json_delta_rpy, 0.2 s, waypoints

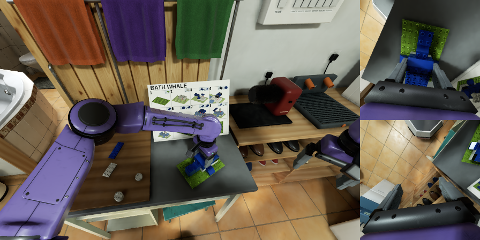R 350 -376 237, 0 0 -100, 50 86 0, 94. L 475 -67 68, -1 0 -100, 78 62 0, 62. Base. Camera 132 6 635, 71 5 -70, 7 -100 0

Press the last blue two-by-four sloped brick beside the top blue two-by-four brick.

{"right": {"position": {"x": 0.1, "y": -0.1, "z": -0.1}}, "left": {"position": {"x": 0.0, "y": 0.8, "z": -15.1}, "rotation": {"roll": 0.0, "pitch": 0.0, "yaw": 0.1}, "grip": 0.56}}
